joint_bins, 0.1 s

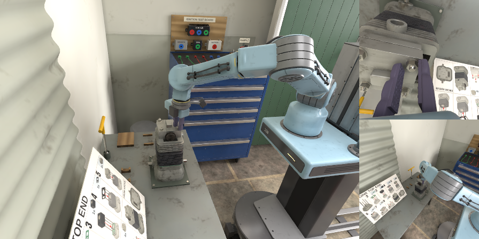R joints -37 62 -66 98 -96 -77 127, 598 -9 252, 0 0 -100, -45 89 0, 21. Torso joints 575. Camera 745 663 691, -18 -84 -51, -98 18 5

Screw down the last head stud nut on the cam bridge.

129 127 128 128 127 129 90 75 127
